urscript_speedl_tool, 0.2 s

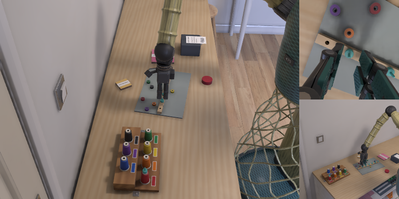R 63 1005 1175, -1 100 0, 6 0 100, 30. Base. Camera 1080, 0 67 75, 100 0 0

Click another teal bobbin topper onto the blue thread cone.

speedl(in_tool([-0.003, 0.007, 0.004, 0.00, 0.00, 0.00]), a=5)
rq_move(188)
set_base([0.000, 0.000, 0.00])
